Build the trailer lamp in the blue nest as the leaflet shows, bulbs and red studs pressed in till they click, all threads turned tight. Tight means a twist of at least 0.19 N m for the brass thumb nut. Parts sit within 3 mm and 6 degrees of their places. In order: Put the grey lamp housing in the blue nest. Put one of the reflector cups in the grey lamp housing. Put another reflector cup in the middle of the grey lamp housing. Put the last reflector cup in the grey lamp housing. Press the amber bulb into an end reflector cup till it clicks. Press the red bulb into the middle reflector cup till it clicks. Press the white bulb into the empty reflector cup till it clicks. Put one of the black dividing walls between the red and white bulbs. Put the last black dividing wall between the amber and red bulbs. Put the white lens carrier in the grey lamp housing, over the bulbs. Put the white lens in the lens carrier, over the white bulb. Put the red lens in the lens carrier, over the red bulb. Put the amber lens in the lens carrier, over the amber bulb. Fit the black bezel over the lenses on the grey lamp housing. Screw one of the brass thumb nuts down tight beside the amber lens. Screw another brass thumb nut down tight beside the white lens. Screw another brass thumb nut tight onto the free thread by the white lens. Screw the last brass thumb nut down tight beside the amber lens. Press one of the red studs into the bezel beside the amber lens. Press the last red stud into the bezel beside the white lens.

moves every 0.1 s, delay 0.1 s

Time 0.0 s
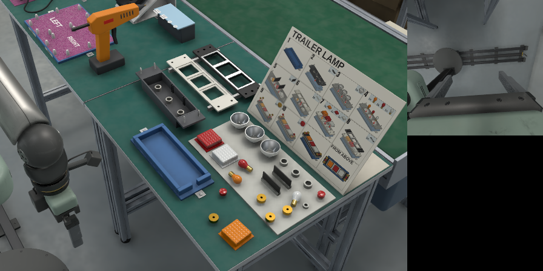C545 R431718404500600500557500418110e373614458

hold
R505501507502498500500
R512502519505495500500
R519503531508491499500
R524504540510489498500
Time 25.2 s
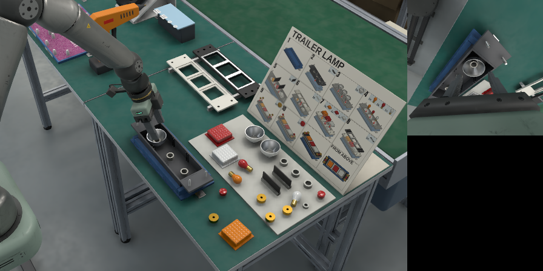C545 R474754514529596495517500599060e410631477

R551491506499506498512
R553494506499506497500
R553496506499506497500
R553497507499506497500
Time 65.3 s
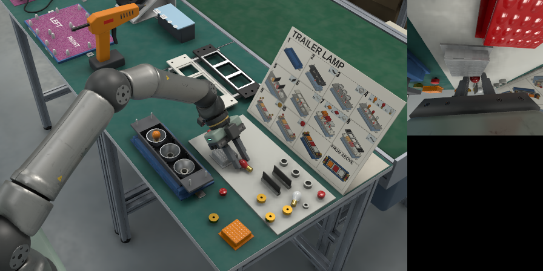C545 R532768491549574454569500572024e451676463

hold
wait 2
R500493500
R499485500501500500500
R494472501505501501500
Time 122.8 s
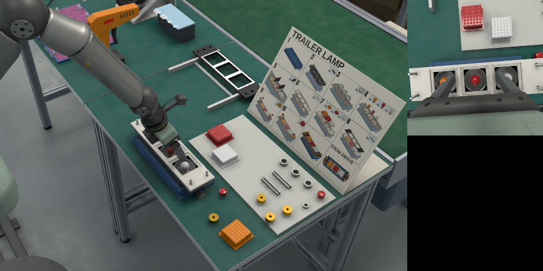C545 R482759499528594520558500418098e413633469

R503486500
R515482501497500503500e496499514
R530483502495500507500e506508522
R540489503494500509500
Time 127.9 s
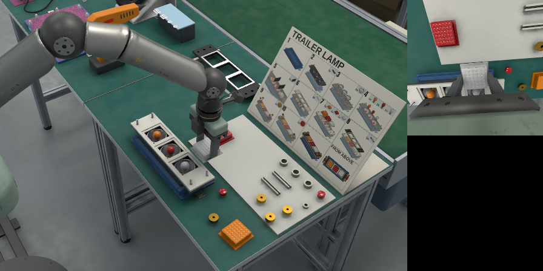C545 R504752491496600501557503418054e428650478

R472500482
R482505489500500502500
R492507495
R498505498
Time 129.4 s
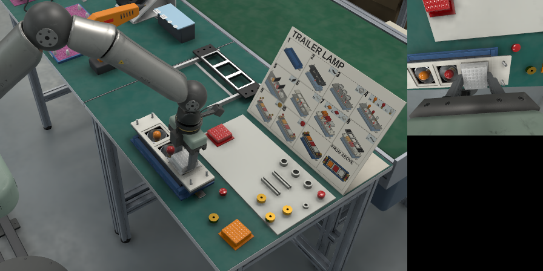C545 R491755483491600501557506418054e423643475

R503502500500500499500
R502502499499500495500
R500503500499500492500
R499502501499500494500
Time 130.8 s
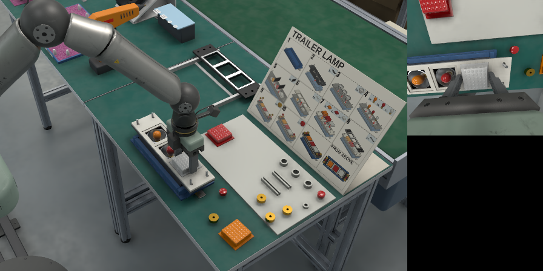C545 R491758483500600500557500418063e422642476

hold
hold
R500489500
R501479502
R508478513
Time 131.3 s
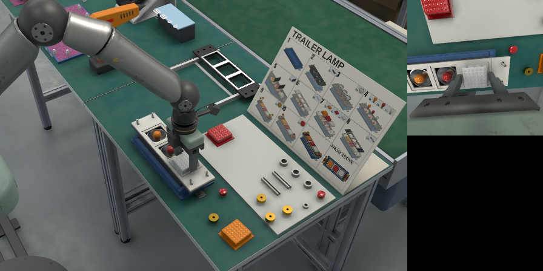C545 R492753483500600500557500418063e420640476

R516484526
R521492535
R523498538500500500504
R523503539
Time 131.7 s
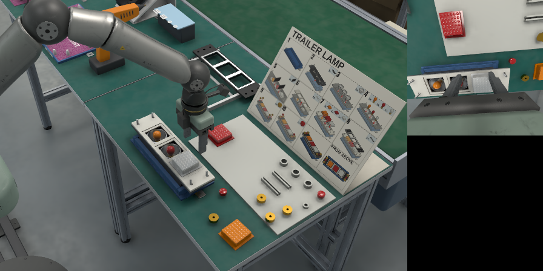C545 R499748495500600500557500418063e422643480

R523505539
R523507539
R523510538
R520512532
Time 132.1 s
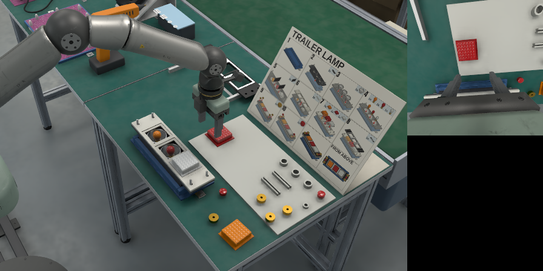C545 R511751514499600500557500418067e431660490

R516513526
R510512516
R505510508
R502505503
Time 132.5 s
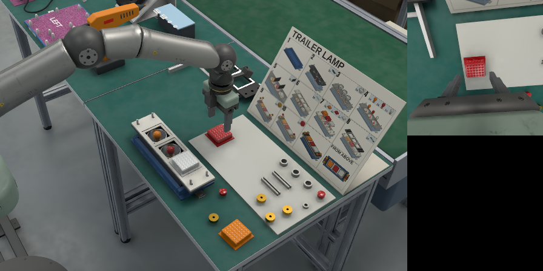C545 R516757522500600500557500418067e435671494

hold
hold
hold
hold
R500510499
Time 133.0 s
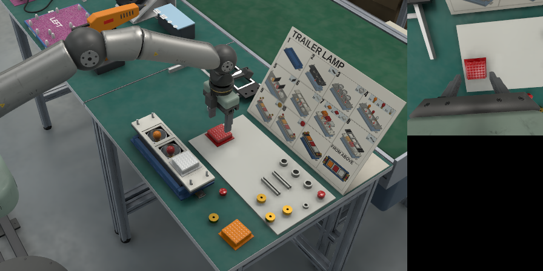C545 R516757522500600500557500418067e435671494

R501519498
R501521499
R500517500
R500514500
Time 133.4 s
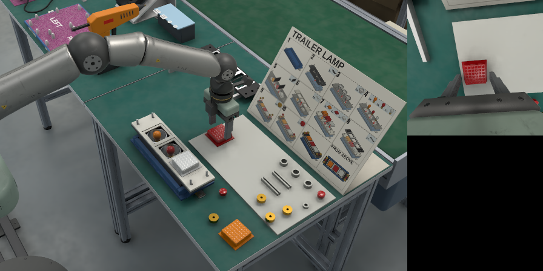C545 R516764522500600500557500418067e436674494

R500512500
R500506500
hold
R500500500500500500497
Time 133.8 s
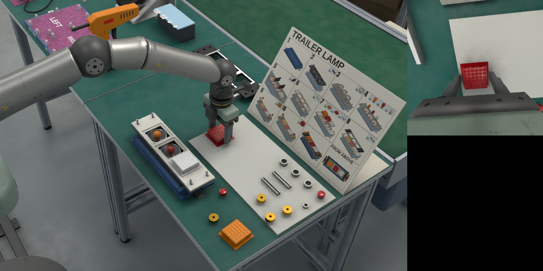C545 R516768522500600500557500418067e437676495

R500500500
R500500500500500500497
hold
R500500500500500500497
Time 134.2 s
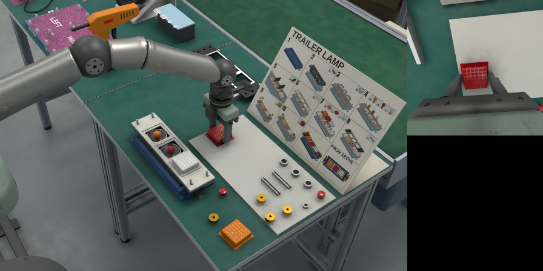C545 R516768522500600500557500418061e437677495

hold
R500500500500500500497
hold
R500500500500500500497
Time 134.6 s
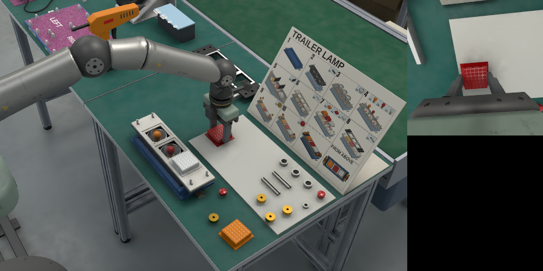C545 R516768522500600500557500418054e437677495

hold
R500500500500500500497
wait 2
R500493500500500500497
R498485498
R487475491
R476470483500500501500
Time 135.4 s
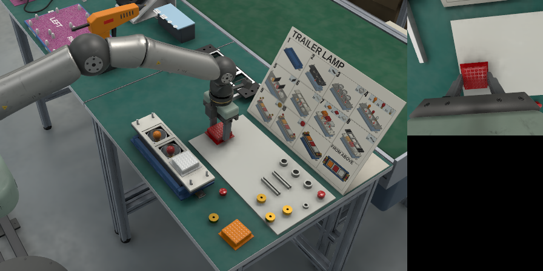C545 R515764521500600500557500418054e434669494

R466472476501500503500
R460480473501500504500
R457484470500500503500
R457488470500500503500
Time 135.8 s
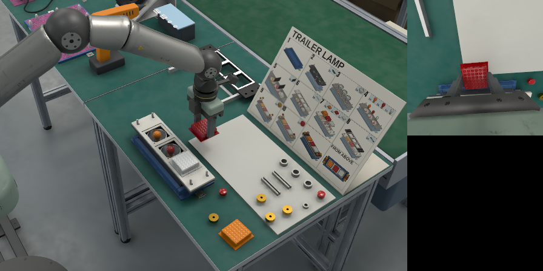C545 R499753511497600501557503418054e424648487

R459494472500500504500
R464499475500500504500
R475504483
R487507491
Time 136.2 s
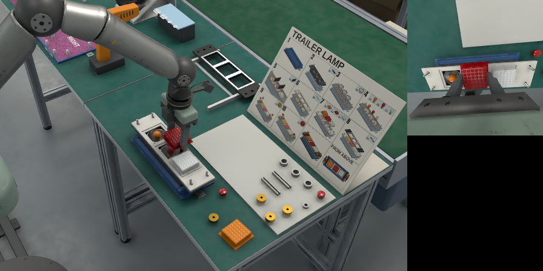C545 R484751500493600501557505418054e417639482

R496506496
hold
R500500500
hold
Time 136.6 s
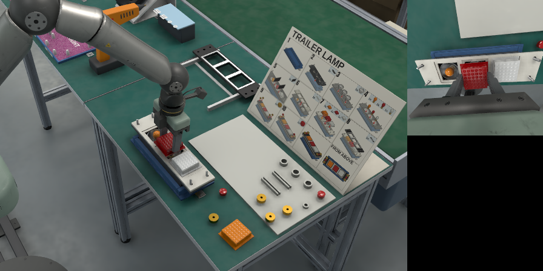C545 R480753498492600501557506418054e416637481

hold
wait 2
R500504500
R501507500
R501507500
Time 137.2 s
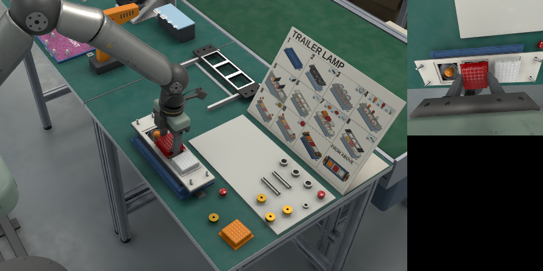C545 R480754498492600501557506418054e417638481

R501505500
R502503500
R503502500500501499500
R502502500500501495500
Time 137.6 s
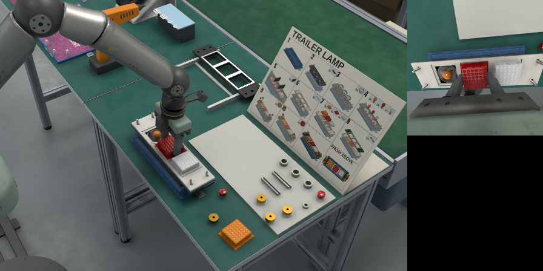C545 R481756498492600501557506418054e418639481

R499503500499500492500
R498502500499500494500
R498501501
R499501500
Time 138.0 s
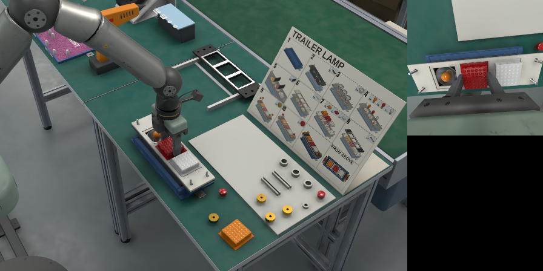C545 R481757498500600500556500417054e416637482

R499501500
R500501500
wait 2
R500501500500500500509
hold
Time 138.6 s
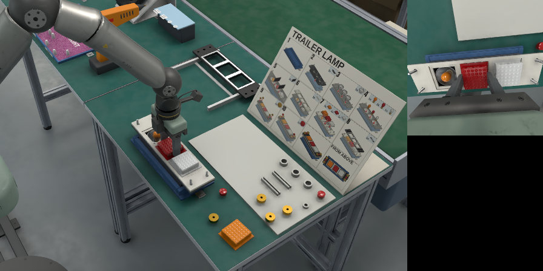C545 R480757498500600500556500417054e415637482

hold
hold
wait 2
R500489500
R502479497
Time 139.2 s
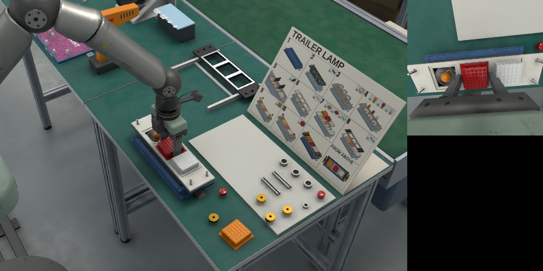C545 R480757498500600500556500417063e416637482

R511479485500499500500
R521486471500498500500
R527493462500498500500
R528497459500498500504
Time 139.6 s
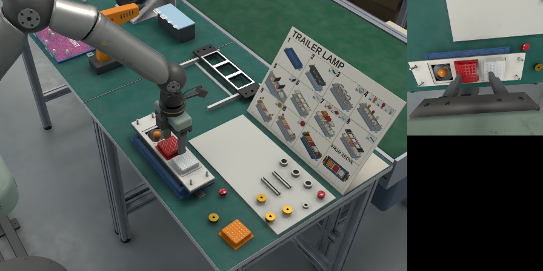C545 R487749489500600500558500418063e416636476

R529500458
R530502458500499500500
R530504459500498500500
R530505459500498500500
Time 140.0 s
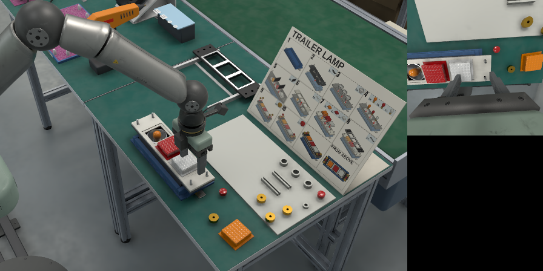C545 R500749470500600500560500420067e424643467

R529505459500498500500
R529506459500498499500
R529508459499498499500
R529509460
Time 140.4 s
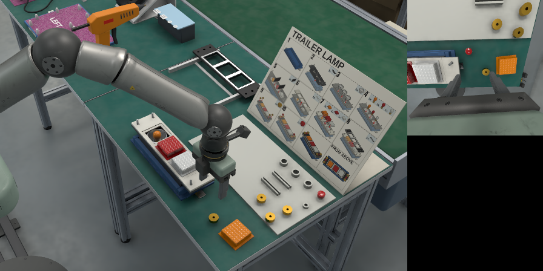C545 R511751453500600501562501422067e431651459

R526511463500498500500
R522512468
R515512479
R508510490
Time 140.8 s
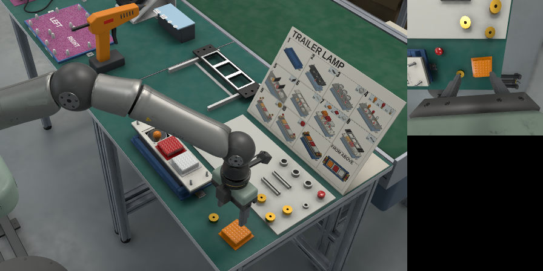C545 R523757435500600500564500423067e439668449

R503505497
hold
hold
R500500500
hold
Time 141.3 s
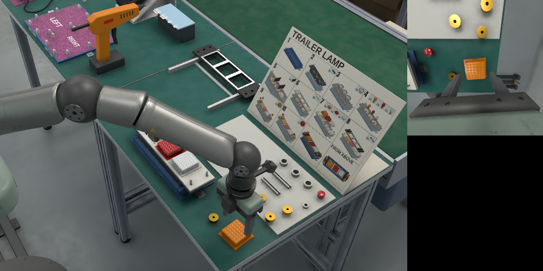C545 R524759434500600500564500423067e440670449

hold
R500509499
R500519499
R501521499
R501517500
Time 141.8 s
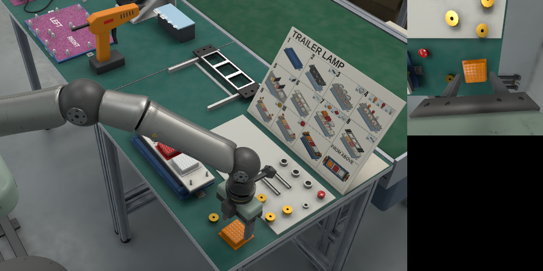C545 R524765434500600500564500423067e441674448

R500514500
R500511500
R500507500
R500502500
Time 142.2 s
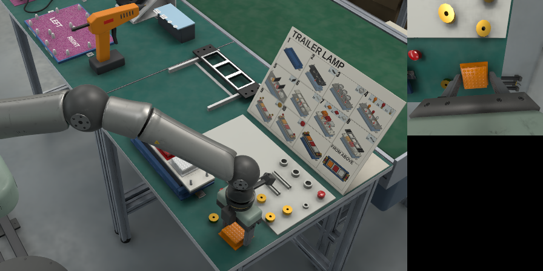C545 R524770434500600500564500423067e442676448

hold
hold
R500500500500500500497
hold
R500500500500500500497
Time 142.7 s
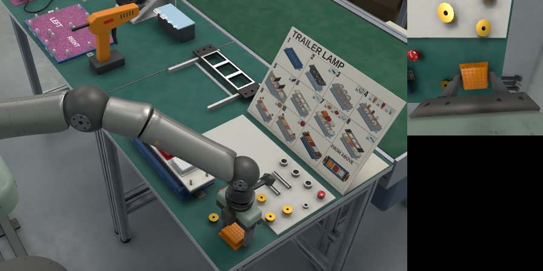C545 R524770434500600500564500423064e442676448

hold
R500500500500500500497
hold
R500500500500500500497
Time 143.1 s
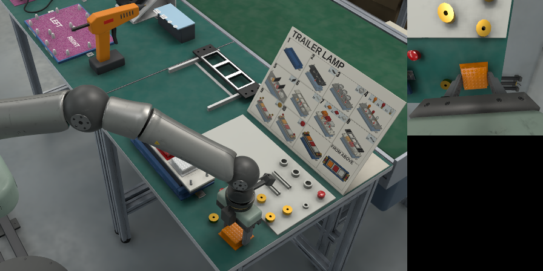C545 R524770434500600500564500423058e442676448

hold
R500500500500500500497
hold
R500500500500500500497
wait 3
R500493500
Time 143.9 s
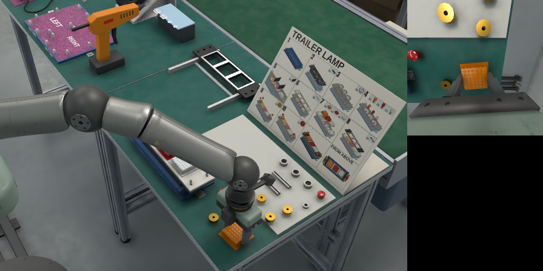C545 R524770434500600500564500423054e442676448

R499484501500500500497
R495472507
R489463515
R482463526499501500500
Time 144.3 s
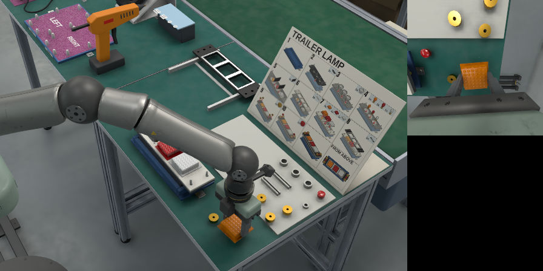C545 R523761436500600500564500423054e440671449

R476471534e480459526
R472479539498501501500e479463528
R471484541498502501500e478467525
R471488542e478471524
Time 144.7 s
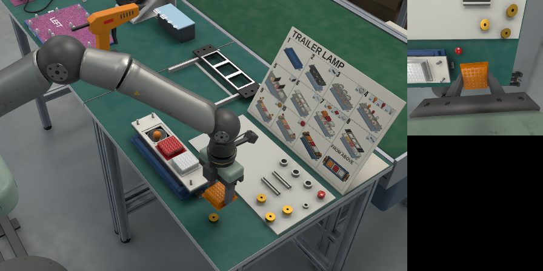C545 R512749452500600498563498422054e432653459

R470491542499501500500e478475524
R469493543499502500500
R469495543499502501500
R470498543498501501500
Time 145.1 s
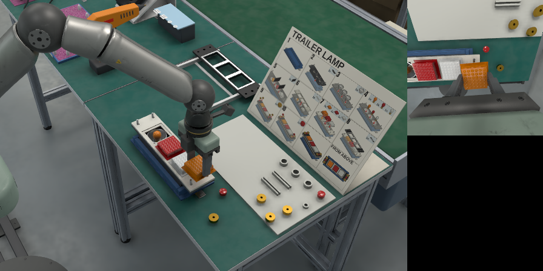C545 R497745473500600496560497420054e420639473

R470500543498501501500
R470501543
R470502543499501500500
R470505543499502500500
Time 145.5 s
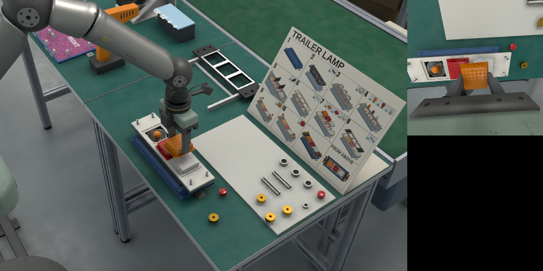C545 R485745490499600494559495420054e414635480

R470507542499502501500
R473511537499501501500
R477513532499501500500
R485513521
